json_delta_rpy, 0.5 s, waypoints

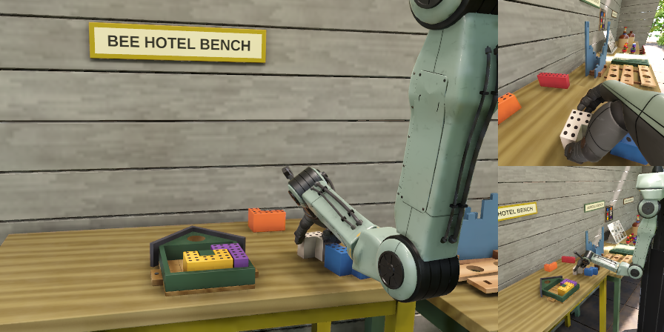R 246 -530 55, 31 -51 -80, -85 -52 0, 71, tips 20 11 149, 30 101 150, 8 101 150, -13 48 80. Base. Camera 283 715 460, 11 -98 -18, -99 -11 2

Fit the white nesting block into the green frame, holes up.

{"arm": {"position": {"x": 0.0, "y": -0.1, "z": -2.1}, "grip": 0.41, "thumb": {"thumb_x": 1.3, "thumb_y": 24.7, "thumb_z": -3.0}, "index": {"index_x": -0.4, "index_y": -13.9, "index_z": -0.9}, "middle": {"middle_x": -0.5, "middle_y": -14.7, "middle_z": -2.4}, "ring": {"ring_x": 0.0, "ring_y": 0.5, "ring_z": -3.5}}}
